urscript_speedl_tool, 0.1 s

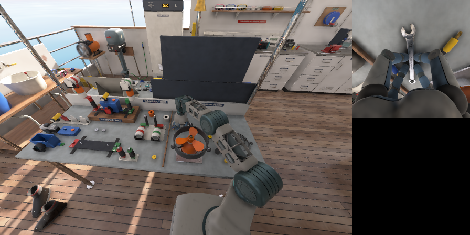R 33 719 606, 0 100 0, 12 0 -99, 24, tips 0 -21 157, 22 0 157, 0 21 157, -22 0 157. Base. Head 9 45. Camera 736, 0 71 71, 100 0 0

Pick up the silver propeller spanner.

speedl(in_tool([0.000, 0.000, 0.000, 0.00, 0.00, 0.00]), a=5)
rq_move(238)
set_thumb([0.000, 0.070, -0.030])
set_index([-0.095, 0.000, -0.050])
set_middle([0.000, -0.104, -0.051])
set_ring([0.105, 0.000, -0.050])
set_base([0.000, 0.000, 0.00])
set_head([0.00, 0.00])
